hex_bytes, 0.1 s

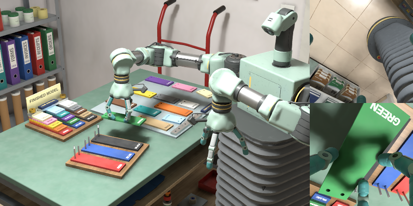R -144 883 1739, -3 100 -7, -44 -8 -90, 60, tips 0 -46 147, 28 20 145, -27 20 146. L 193 790 1302, 0 100 0, -53 0 85, 142, tips 0 82 147, 71 -41 147, -71 -41 147. Base. Camera 1840, -1 43 90, 100 1 0

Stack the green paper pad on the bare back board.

7D996E81E7DB8077E1AFC800800800800800800800800800800800800800800800000800800800800800800800800800800800800
